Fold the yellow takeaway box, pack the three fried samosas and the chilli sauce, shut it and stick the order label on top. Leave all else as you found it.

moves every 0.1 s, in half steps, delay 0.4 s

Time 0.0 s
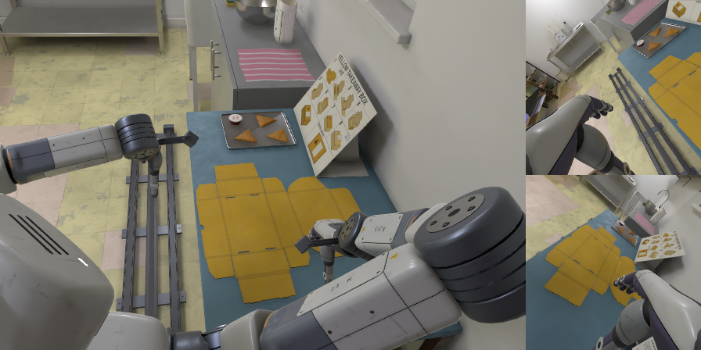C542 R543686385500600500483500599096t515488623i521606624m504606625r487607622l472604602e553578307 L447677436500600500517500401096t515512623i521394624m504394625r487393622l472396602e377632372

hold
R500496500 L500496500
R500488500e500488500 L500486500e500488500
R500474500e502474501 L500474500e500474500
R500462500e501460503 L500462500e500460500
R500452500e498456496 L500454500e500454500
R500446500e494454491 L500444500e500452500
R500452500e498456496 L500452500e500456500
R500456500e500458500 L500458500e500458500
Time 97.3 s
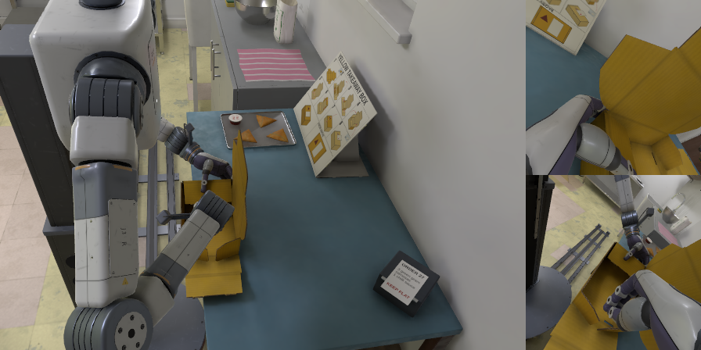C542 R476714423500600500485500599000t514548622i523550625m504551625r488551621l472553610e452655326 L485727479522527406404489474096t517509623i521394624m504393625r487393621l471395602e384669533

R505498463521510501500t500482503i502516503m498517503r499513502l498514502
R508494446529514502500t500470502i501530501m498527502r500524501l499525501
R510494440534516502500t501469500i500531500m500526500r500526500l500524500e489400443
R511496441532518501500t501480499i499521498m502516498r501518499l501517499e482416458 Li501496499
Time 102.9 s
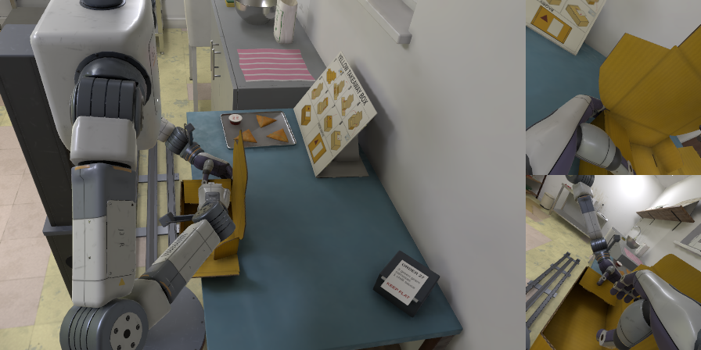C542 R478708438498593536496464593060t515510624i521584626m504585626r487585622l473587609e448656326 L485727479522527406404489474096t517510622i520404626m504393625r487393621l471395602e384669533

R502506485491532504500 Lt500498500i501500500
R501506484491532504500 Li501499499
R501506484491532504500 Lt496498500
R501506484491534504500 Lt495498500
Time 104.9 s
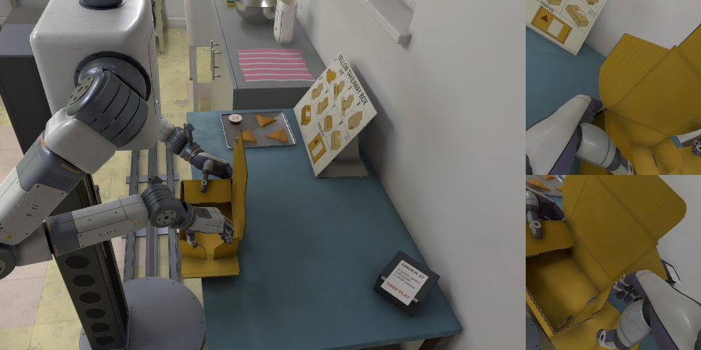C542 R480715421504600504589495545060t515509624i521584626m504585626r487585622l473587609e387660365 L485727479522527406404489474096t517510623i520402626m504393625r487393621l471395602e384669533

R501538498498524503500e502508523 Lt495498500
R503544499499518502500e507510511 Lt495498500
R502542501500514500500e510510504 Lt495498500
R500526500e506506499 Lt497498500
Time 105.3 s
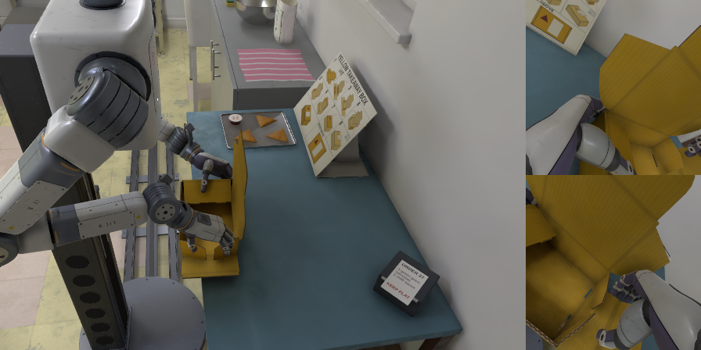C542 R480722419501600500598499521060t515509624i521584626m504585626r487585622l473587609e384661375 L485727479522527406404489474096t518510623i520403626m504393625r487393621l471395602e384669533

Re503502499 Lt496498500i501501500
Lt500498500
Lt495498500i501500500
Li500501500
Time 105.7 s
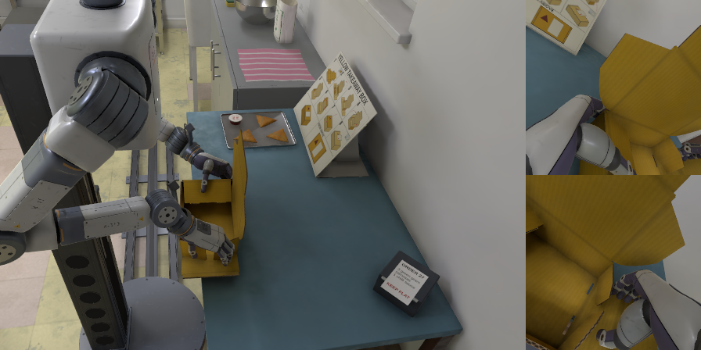C542 R481730419500600500599500510060t515509624i521584626m504585626r487585622l473587609e386663376 L485727479522527406404489474096t517510622i520401626m504393625r487393621l471395602e384669533

R498500506t500489500i500511500m500510500r500511500l500506498e503502499
R498500522m500511500l500507498e509508496
R498500534e515514495 Lt497498500i500502501
R496500536e518514495 Lt496498500i500502501
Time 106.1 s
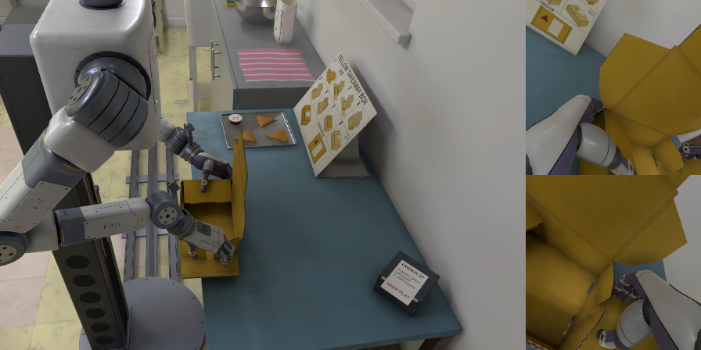C542 R481730419500600500599500510060t515509624i521584626m504585626r487585622l473587609e386663376 L485727479522527406404489474096t517510622i521401626m504393625r487393621l471395602e384669533

R496500536l500501500e519514496 Lt497498500
R495500537l500502500e521516497 Lt498498500i500501500
R495500537l500502499e522518495 Li500500499
R495500535l500502499e525518494 Lt496498500i500499499
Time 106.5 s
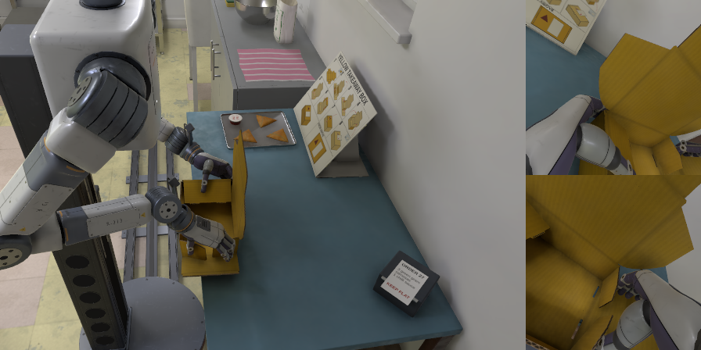C542 R480730424500600500599500510081t515499624i521595626m504595626r487596622l472594607e388665375 L485727479522527406404489474096t517510622i521402626m504393625r487393621l471395602e384669533

R495500535i501501500e524516496 Lt497498501
R495500530t502499500e518514502
R496500528t502499500e516512505 Lt496499500i500501501
R495500527i501501499e515512507 Lt497499500i500502501
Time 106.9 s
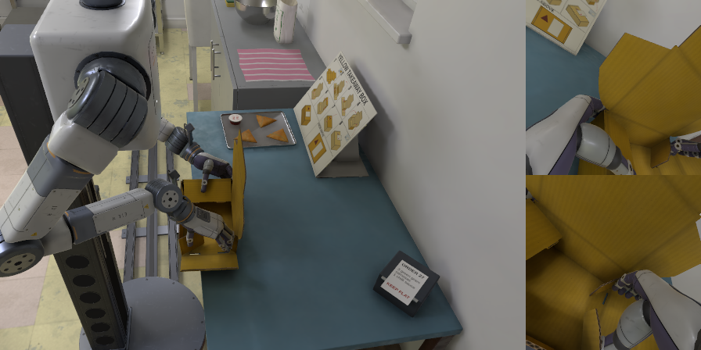C542 R479730431500600500599500510082t514498624i520595626m504595626r487596622l473594608e392668375 L485727480522527406404489474096t517509622i521402626m504393625r487393621l471395602e384669533

R498500522t502499500e513508506 Lt496499500i500503501
R500500512t502499500e507504504 Lt497499500i500505501
Ri500500501m501501499e502502501 Lt501499500i500504501
Lt497498500
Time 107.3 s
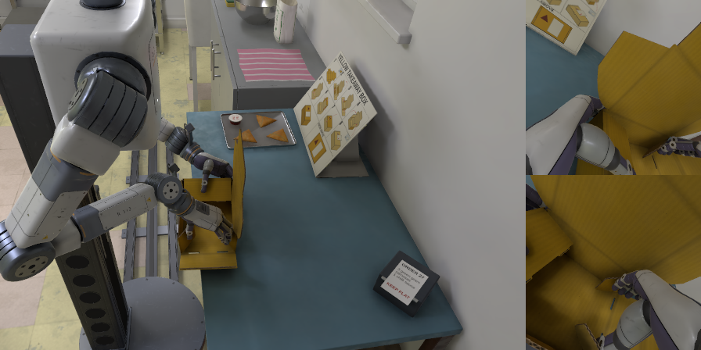C542 R478730438500600500599500510082t514498624i521596625m504595626r487596622l473595607e396671375 L485727480522527406404489474096t516509623i521400626m504393625r487393621l471395602e384669533

Lt496498500
Lt496498500
hold
Rt501498500i500501500m500503500r500502500l500503499 Lt501498500
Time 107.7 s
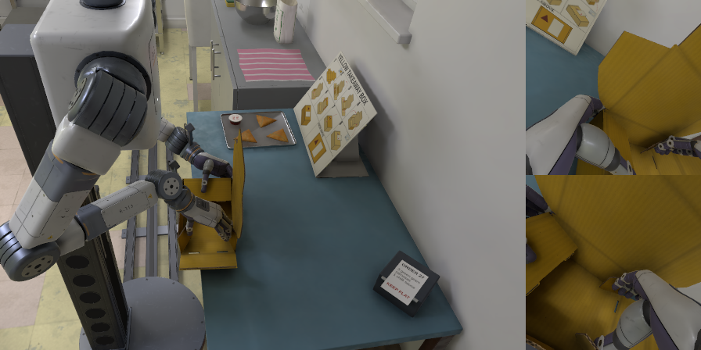C542 R478730439500600500599500510082t515498624i521596626m504594625r487596622l473595607e397672375 L485727480522527406404489474096t517510623i521402626m504393625r487393621l471395602e384669533

R499500502t501493500i500505500m500508500r500505500l499505498 Lt496498500
Rt501492499m500509500e510504492 Lt497498500
R498500503m500508500e516506486 Lt495498500
Rt500496499e519506486 Lt497498500
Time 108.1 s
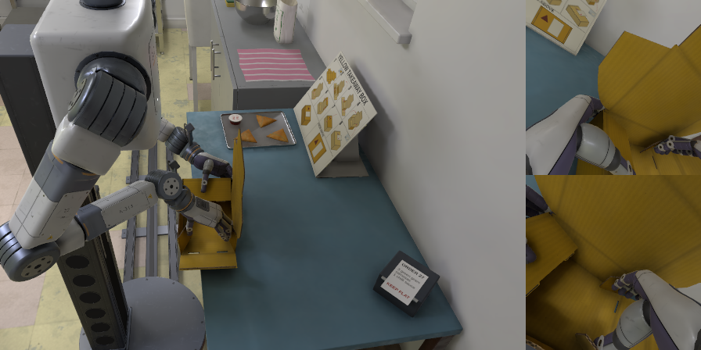C542 R478730439500600500599500510082t515498624i521596626m504595625r487596622l473596607e397672375 L485727479522527406404489474096t517510622i521402626m504393625r487393621l471395602e384669533

R499500502t500503501m500499500
Rt499509502i499497501m500496500
R499500502t499516503i499494501m500494500 Li501501500
Rt500516502i499492502m500495500 Lt496498501
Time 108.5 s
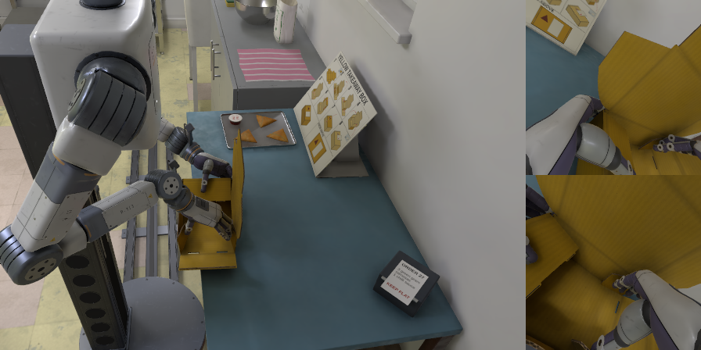C542 R478730440500600500599500510095t516492624i521601626m504602626r487600622l472600605e400673373 L485727479522527406404489474096t516510622i521403626m504393625r487393621l471395602e384669533

Ri500495501 Lt496498500
Rt501499500i501500500m500501500e509504494
Rt500492499i500503499e533512474 Lt501499500
R502500501t500490499m500503500e559518455 Lt497498501
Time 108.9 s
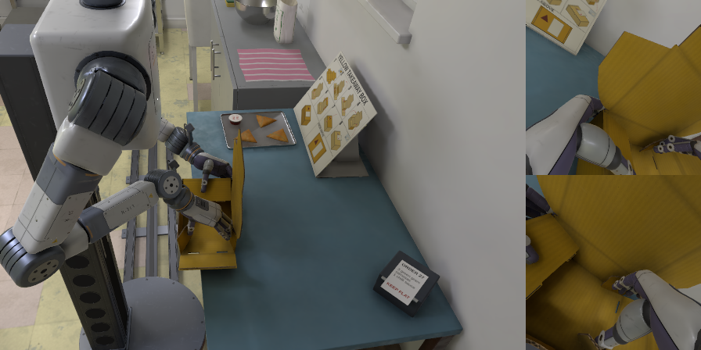C542 R478730440500600500599500510075t515506627i521595627m504596626r487600622l472600605e400673373 L485727479522527406404489474096t517510622i521403626m504393625r487393621l471395602e384669532

Rt500491498i500507498m501503500e575520448 Lt498498501i500502501
Rt500493499e581518450 Lt495498500
Rt500496499e584514456 Lt498498500
Re583510462 Lt496497500
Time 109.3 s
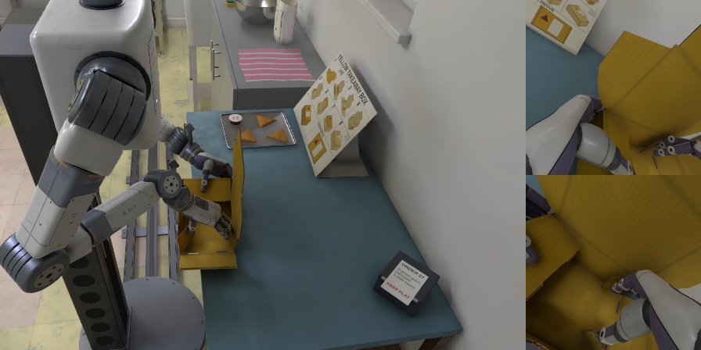C542 R478730440500600500599500510075t515504627i521592628m503596626r487600622l472600605e406675368 L485727479522527406404489474096t518510622i521403626m504393625r487393621l471395602e384669533

Rt501501500i500504499e583506470 Lt501498500
Rt501502500i500503499e585504473 Lt496497500i499501500
R502498489t501510501i500499500m500497500r500494500l501496502e568496472 Lt497498500
R506496468t501522501i500492501m500493500e538486462 Lt495498501i499500500
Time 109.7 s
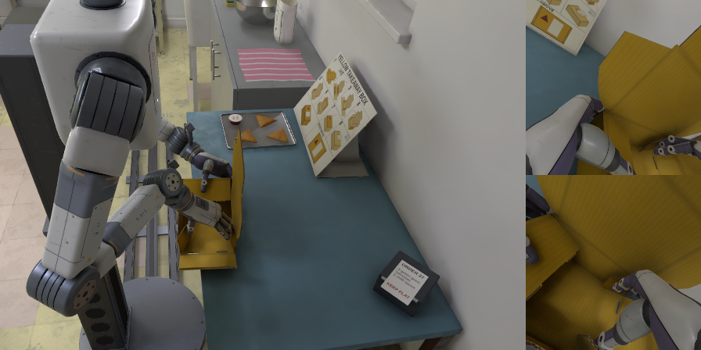C542 R478730440500600500599500510081t514499626i521594628m504598626r487600622l472600605e423678359 L485727479522527406404489474096t517510622i521403627m504393625r487393621l471395602e384669533

R506488449t501527499i500490500m500492499e517474447 Lt495498500
R507476440500496500500t501522498i500493499m500494499r500498500l500498501 Lt497498500
R506464438500486500500t501513497i500496498m500495499r500497500l500497501 Lt496498500i501500500
R506452438500476500500t499483499i501504497m500495500r500490500l499494502 Lt497498501
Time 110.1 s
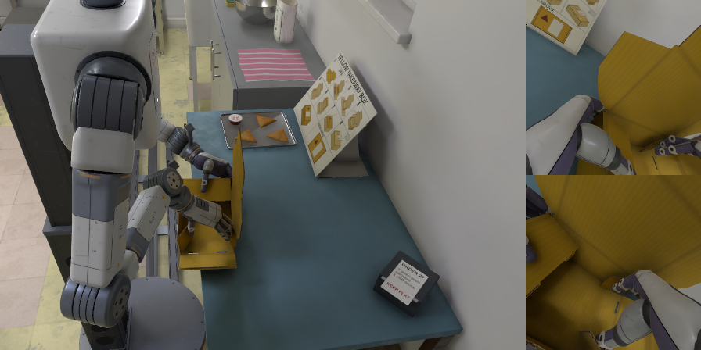C542 R478729437500600500599500510067t515509627i520589628m504594626r487596622l472597606e436677352 L486727479522527406404489474096t517510622i520402626m504393625r487393621l471395602e384669532

R504452446501470498500i501506497 Lt501499501i501500500
R502472471501478498500i501504498l500495501
Ri500501499 Lt496498500i501500500
Lt497498500
